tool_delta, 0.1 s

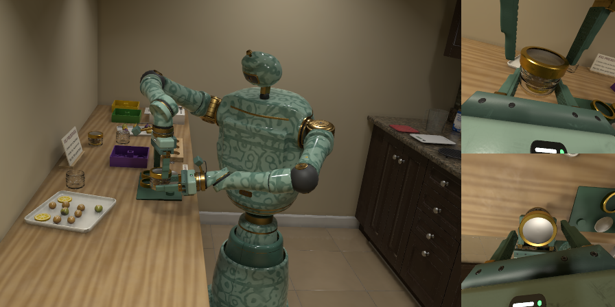R -181 550 1386, 0 100 0, -41 0 91, 88. L -182 601 1385, -99 12 -11, -11 -1 99, 63. Base. Camera 1596, 3 32 95, 100 -10 0

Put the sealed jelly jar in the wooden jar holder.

R500500501500500447500 L500500500500500500490 B500500500
